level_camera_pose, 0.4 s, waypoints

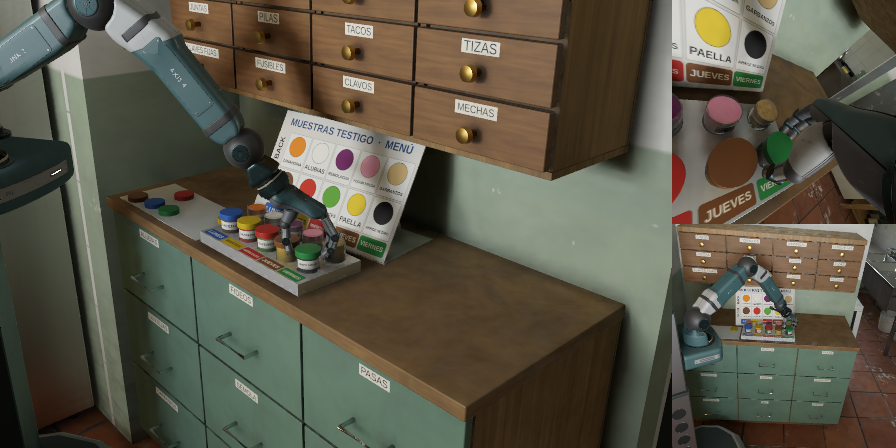R -56 580 1285, 0 100 3, 99 0 -11, 56, tips 14 11 124, 21 82 125, 4 82 124. Base. Camera 1500, 0 38 92, 100 0 0
R486645571500600503599500489056t500500500i500500500m500500500 B500500500

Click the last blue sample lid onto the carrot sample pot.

R484639573500600503599500490057t501501500i500501500m500501500
